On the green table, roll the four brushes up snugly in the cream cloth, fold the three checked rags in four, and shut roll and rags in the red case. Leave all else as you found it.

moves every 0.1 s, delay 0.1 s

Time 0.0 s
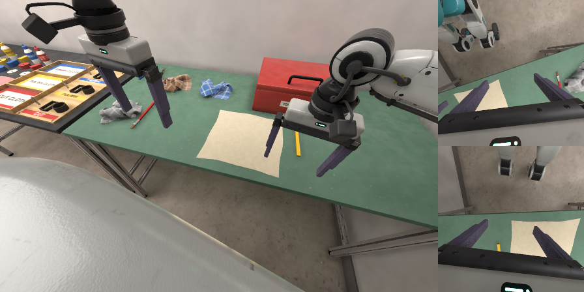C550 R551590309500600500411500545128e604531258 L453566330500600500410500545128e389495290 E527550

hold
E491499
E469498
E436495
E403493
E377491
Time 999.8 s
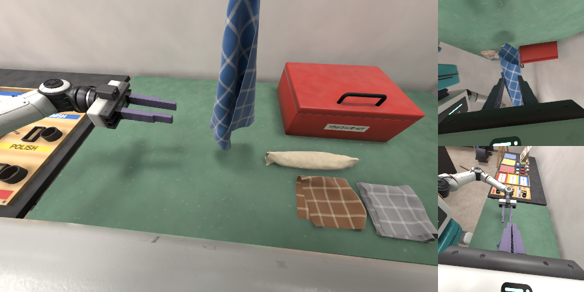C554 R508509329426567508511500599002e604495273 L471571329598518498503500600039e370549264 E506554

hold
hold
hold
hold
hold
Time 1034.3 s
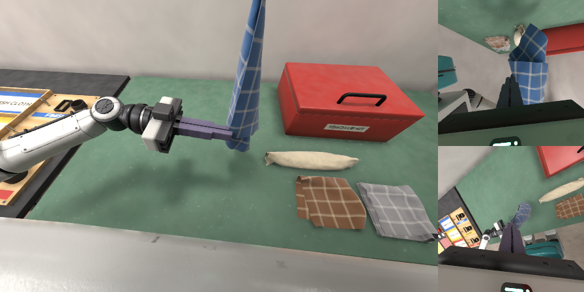C554 R517509326472595509574528438002e583484276 L508568307599512489511501599002e380565272 E506554

R499503495498506500500 L485494501501500504500
R500503495498506501500e504497496 L486494501500501504500
R500503496497507501500 L485494501500501504500
R499502495497507500500 L485494501501500504500
R499502495498506500500 L485493501501500504500
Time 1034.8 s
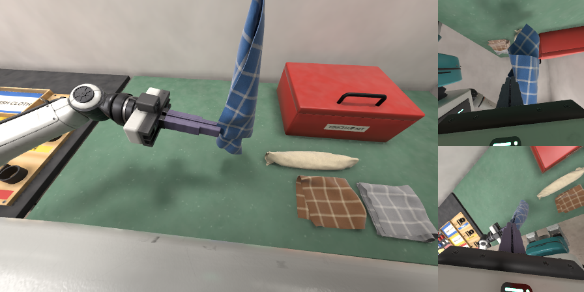C554 R516510323472596508566525429002e584483275 L500565308597519489511500599002e376558269 E506554

R499503495498506500500 L486493501500500504500
R500503496497507500500 L486494501500500504500
R499503496497507500500 L486494501501501504500
R499503495498506501500 L485494501501501504500
R499503495498506501500 L485494501500500505500
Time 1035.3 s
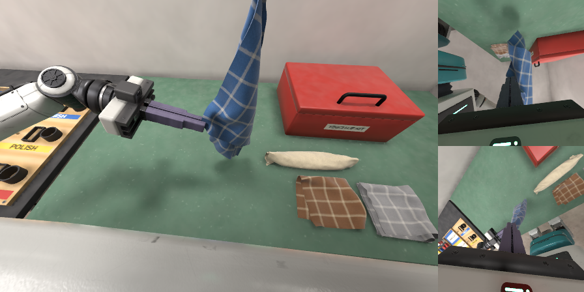C554 R516512321473596507557521420002e585483274 L492561309596527489511500599002e372552266 E506554

R499504494497507500500 L485493500501500507500
R499507492497507499500 L484493499501500508500e495484496
R499508492498507500500 L484492499501500509500
R498508492497506500500 L485492498501500510500
R498508492497506500500e503497496 L484492499501500510500
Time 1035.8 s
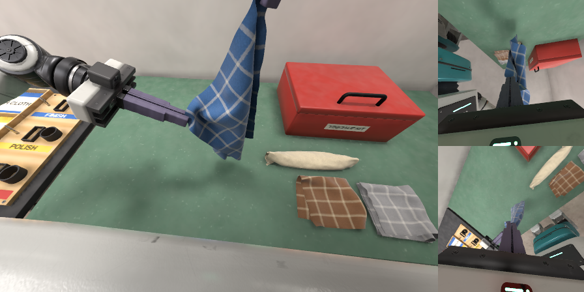C554 R515515317474596506546518413002e588483273 L483557308591540490511500599002e369545263 E506554

R498509492497507500500 L484492499501501510500
R498507492498507500500 L484492499501501510500
R499508492497507500500 L484492499501500509500
R498508492497507500500 L483492498501500509500
R498508492497506500500 L483492498501500510500
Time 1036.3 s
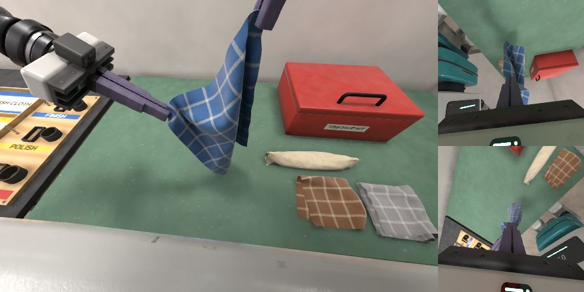C554 R514519313475597505534513407002e590482271 L474553308582556490512500599002e369541264 E506554

R499508492497506499500 L484492499501500510500
R499508493497507500500 L484492499501501510500
R498507493498507500500 L484492499501501510500
R498508492498507500500 L484491498501500510500
R498508492498506500500 L486492498501500510500
